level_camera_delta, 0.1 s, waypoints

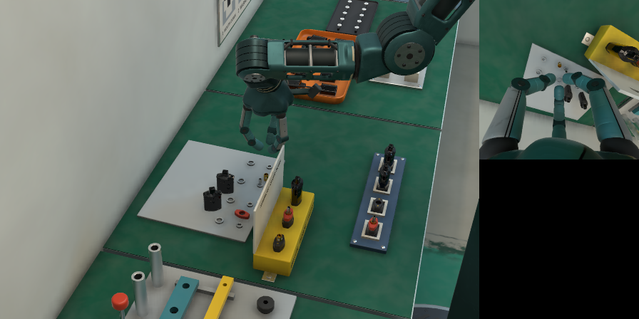R 54 876 1176, 0 100 0, -41 0 -91, 14, tips 0 -15 152, 13 8 152, -13 8 152. Base. Camera 979, 0 62 79, 100 0 0

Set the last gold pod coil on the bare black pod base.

R500514500500500500500t500500500i501500501m500500500 B500500500
